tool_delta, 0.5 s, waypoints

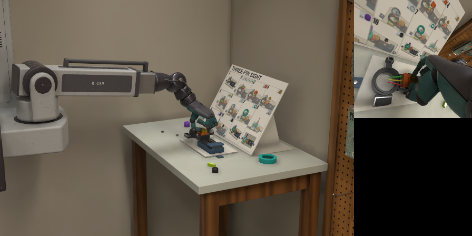R 103 674 2146, -1 100 1, 100 1 -7, 3, tips 15 30 104, 20 64 105, 7 32 71, -8 28 65, -17 31 56. Base. Camera 733, 0 28 96, 100 0 0

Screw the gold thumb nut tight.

R500499500499500542497t505519489i502482489m500500499r500501498l501500501 B500500500
